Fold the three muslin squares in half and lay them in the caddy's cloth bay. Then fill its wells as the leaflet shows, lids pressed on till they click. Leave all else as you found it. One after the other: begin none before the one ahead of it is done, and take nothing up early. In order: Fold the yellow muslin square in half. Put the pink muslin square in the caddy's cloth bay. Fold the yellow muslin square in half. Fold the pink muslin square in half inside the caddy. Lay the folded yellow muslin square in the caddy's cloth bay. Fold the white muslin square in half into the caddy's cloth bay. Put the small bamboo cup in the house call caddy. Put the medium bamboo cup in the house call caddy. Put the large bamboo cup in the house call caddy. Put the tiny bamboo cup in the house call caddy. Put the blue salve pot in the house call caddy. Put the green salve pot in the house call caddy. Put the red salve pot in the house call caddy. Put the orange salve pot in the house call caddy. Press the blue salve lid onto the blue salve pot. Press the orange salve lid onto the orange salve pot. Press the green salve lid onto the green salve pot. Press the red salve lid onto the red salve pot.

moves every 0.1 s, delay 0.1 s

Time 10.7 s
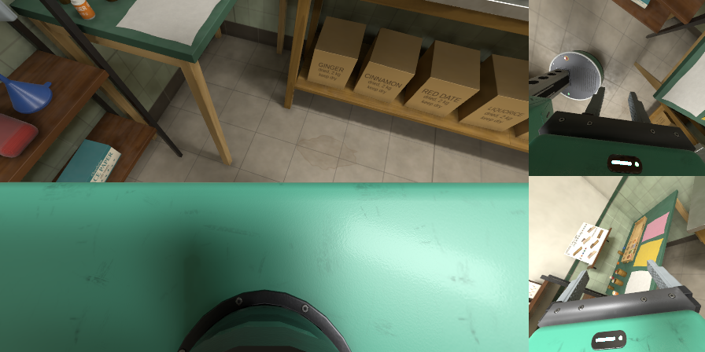C569 R519503380457521588570569517110e629498296 L420543328500600500500500600044e352512269 E500569

R569551474470530502500
R567548465469529502500
R563544459469528502500
R558539455470526503500
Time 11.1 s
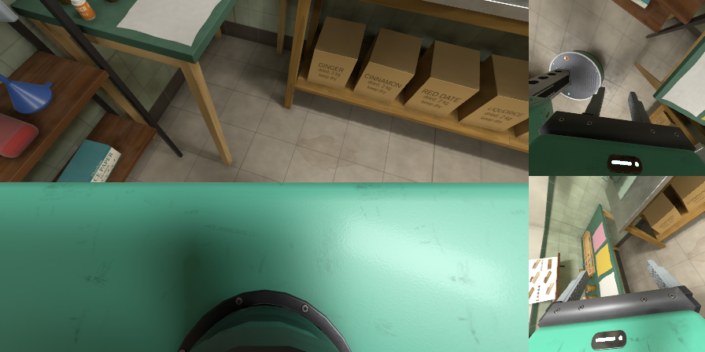C569 R548524370493557582562567458110e637500287 L420543328500600500500500600044e352512269 E500569

R549532456472523505500
R542525457473521507500
R534518460475519508500
R527513464478517508500
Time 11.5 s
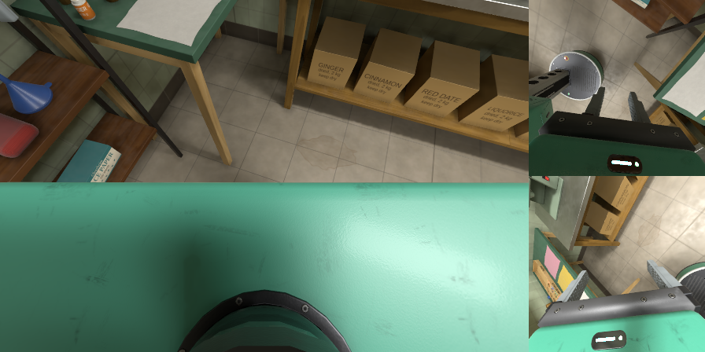C569 R570538352511586550536544417110e644505280 L420543328500600500500500600044e352512269 E500569

R522509467480514508500
R518505471482512508500
R514502475484510507500
R511501479487508506500
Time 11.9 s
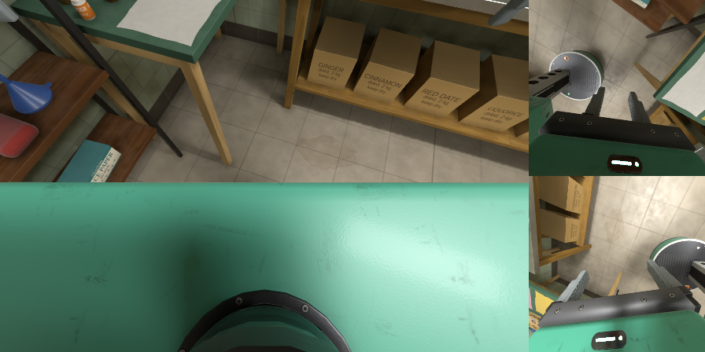C569 R580543338508598520513519403110e650511275 L420543328500600500500500600044e352512269 E500569

R509501482489507505500
R507500486492505504500
R505499490494503503500
R503499493496502502500
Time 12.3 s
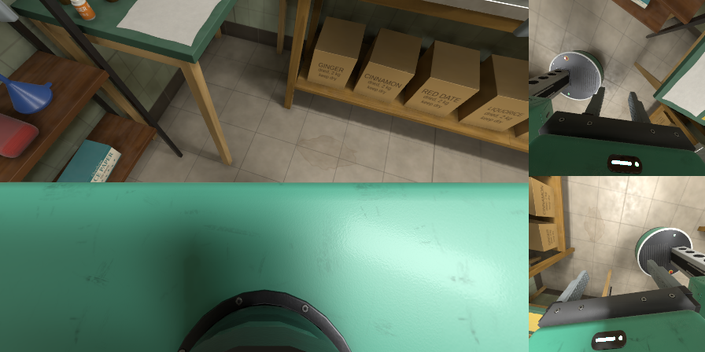C569 R584544330501600503502503400110e652515272 L420543328500600500500500600044e352512269 E500569

hold
R500499499
hold
hold
hold
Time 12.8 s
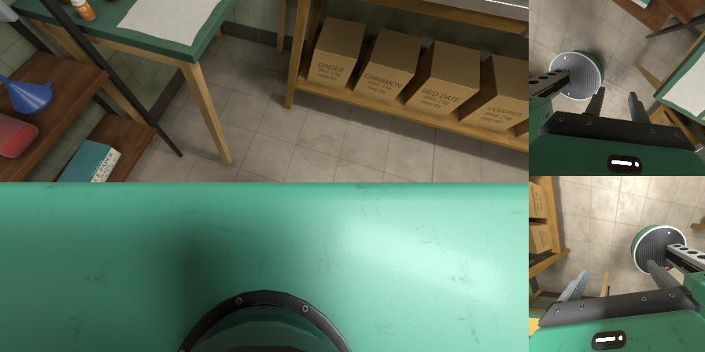C569 R584543329500600500500500400110e653516272 L420543328500600500500500600044e352512269 E500569

hold
hold
R500498498
hold
R500499498
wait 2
E499496
E495477
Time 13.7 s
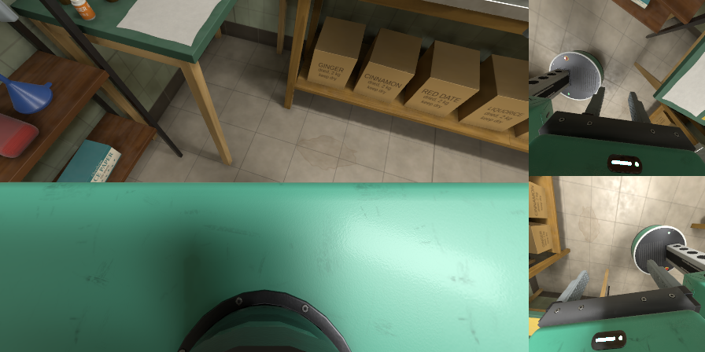C569 R584543329500600500500500400110e653516272 L420543328500600500500500600044e352512269 E500569

E489447
E482412
E476384
E473370
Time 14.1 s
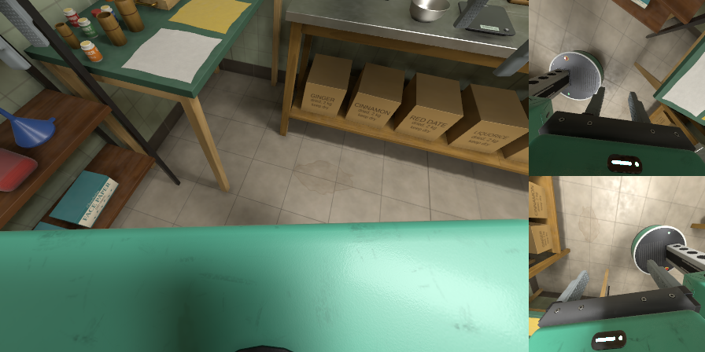C559 R581546329500600500504500400110e652519274 L416546322500600500496500600044e351515260 E498559

E474372
E478390
E484423
hold
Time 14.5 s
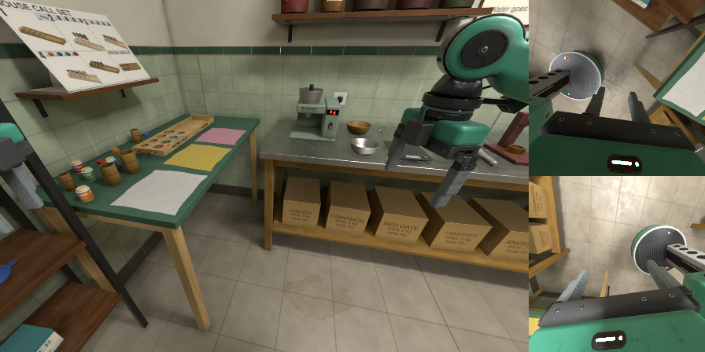C529 R570556331500600500515500401110e646529285 L407556307500600500485500599044e349525238 E492529

hold
hold
hold
hold
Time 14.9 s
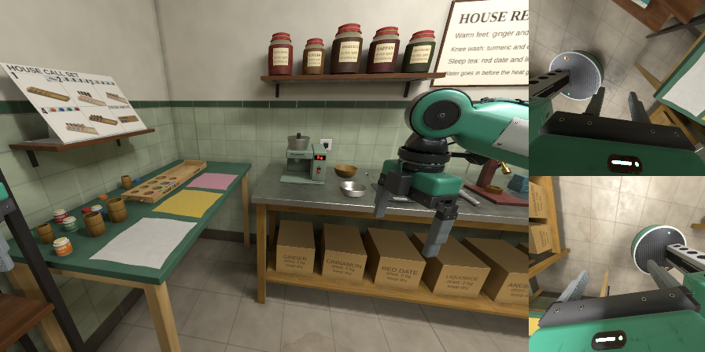C520 R567559333500600500518500402110e645532289 L405559303500600500482500598044e349528233 E490520

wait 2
R500498499 L500498499
R500493499e499492500 L500493499e501494501
R500486499e499485500 L500486499e500486501
R500480498e499479500 L501480499e500479501
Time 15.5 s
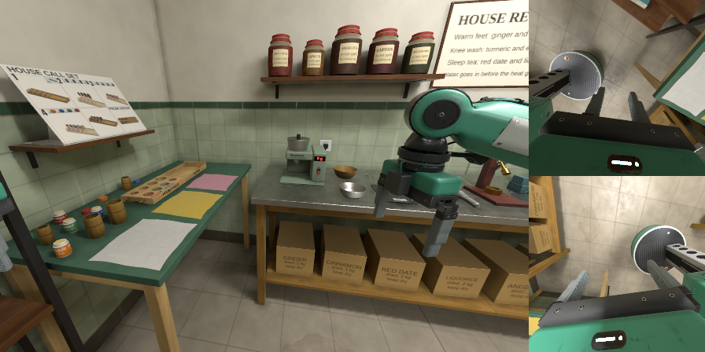C520 R567559333500600500518500402110e644532288 L405559303500600500482500598044e349529233 E490520

R500475498e499477501 L501476498e501477501
R500472499e498476501 L500473499e501477502
R500475500e498477502 L500474499e501478502
R500478499e499478501 L500477499e500478501
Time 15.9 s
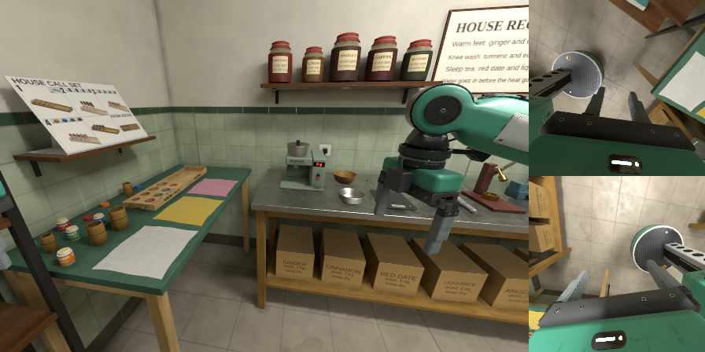C520 R567557333500600500518500402110e644532288 L405557303500600500482500598044e349529233 E490520

R501479499e500479501 L500479499e500478501
R501476499e499477501 L500477499e500477501
R500477499e499477501 L501477499e500477501
R500477499e499477501 L501476499e501477501
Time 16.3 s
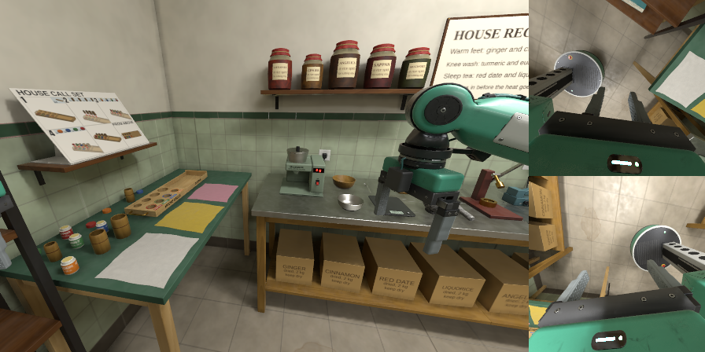C520 R567557333500600500518500402110e644532288 L405558303500600500482500598044e349529233 E490520

R500479499e499479501 L500478499e500479501
R500479499e499479501 L500479499e500480501
R500480498e499480501 L500480498e500480501
R500479498e500480501 L500480498e500479501
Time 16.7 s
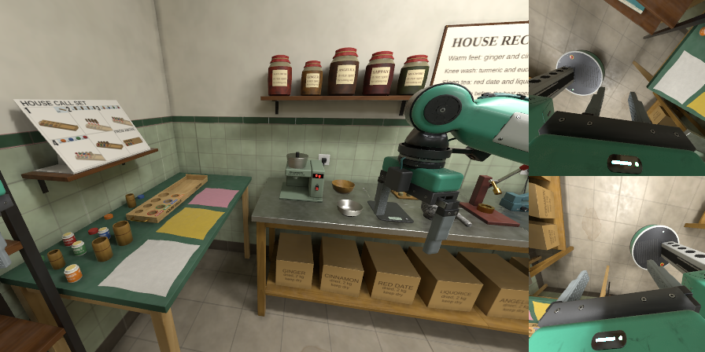C520 R567557333500600500518500402110e644532288 L405557303500600500482500598044e349528233 E490520

R501480499e500479501 L500481499e500479501
R501485499e500481501 L500485499e499481501
R500492499 L500492499
hold
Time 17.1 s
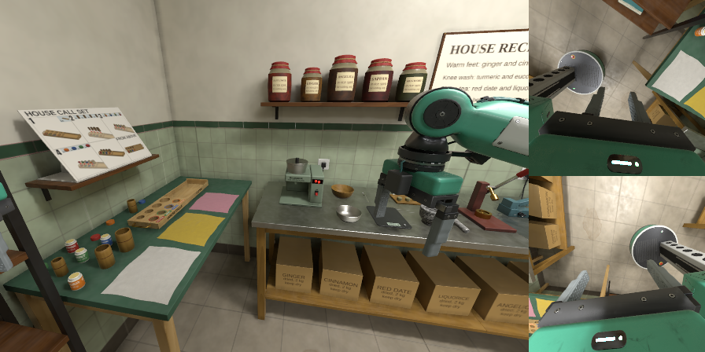C520 R567559333500600500518500402110e644532288 L405559303500600500482500598044e349529233 E490520

hold
hold
hold
hold
B502497503
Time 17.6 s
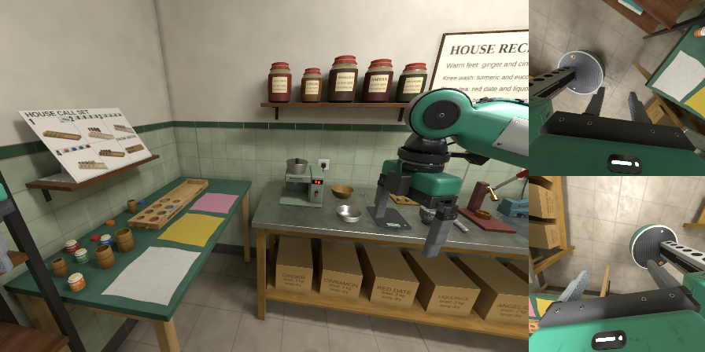C520 R567559333500600500518500402110e644532288 L405559303500600500482500598044e349528233 E490520

B506493508
B510488513
R502501501 B513483517
B517478523
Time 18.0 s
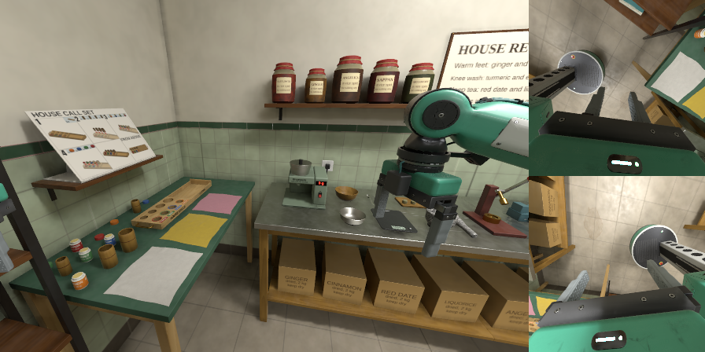C520 R567559333500600500518500402110e644532287 L405559303500600500482500598044e349528234 E490520

B521474528
B525471532
B528466537
B532462542
